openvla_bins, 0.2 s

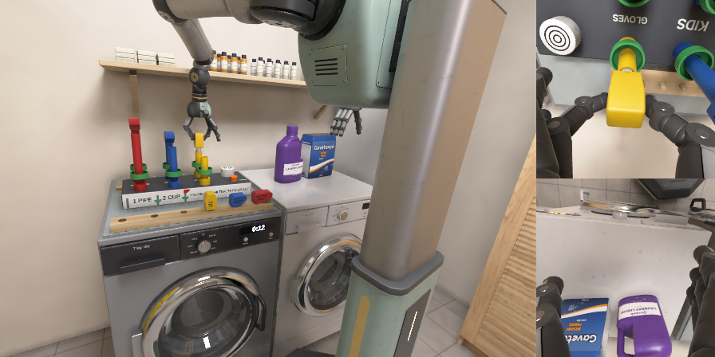R 330 -195 1044, -6 95 30, -80 13 -58, 126, tips 0 -75 145, 23 74 147, 0 74 147, -23 74 147. L -287 -172 1047, -13 89 44, -89 9 -45, 27, tips 0 23 144, 23 -78 145, 0 -22 146, -23 -86 142. Base. Camera 409, 6 -95 -30

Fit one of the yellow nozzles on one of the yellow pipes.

128 128 128 128 128 128 255 128 128 128 128 128 128 128 128 128 128 128 128 128 137 131 128 128 128 26 128 128 128 128 128 128 128 128 128 128 128 128 128 128 128
